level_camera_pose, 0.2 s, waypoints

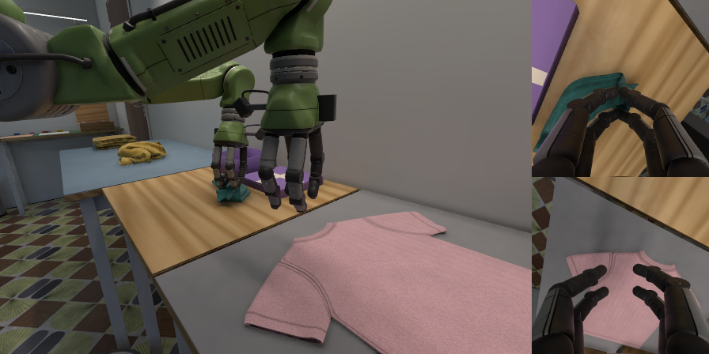R 36 130 345, 0 100 1, 44 -1 90, 36, tips 18 -26 146, 18 26 147, -18 26 146, -18 -26 146. L -100 191 612, -11 96 -25, -36 -28 -89, 0, tips 19 5 148, 18 -10 147, -18 -6 147, -18 3 145. Base. Camera 241, -1 28 96, 100 4 0
R509532336500600501544499590036t500500500i500500500m500500500r500500500 L475548403489596475464472411000t500500500i500500500m500500500r500500500 B500500500

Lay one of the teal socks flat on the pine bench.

R509532336500600501544500590036 L476550405488595472464469412000t500464473i500549461m500545461r500458463
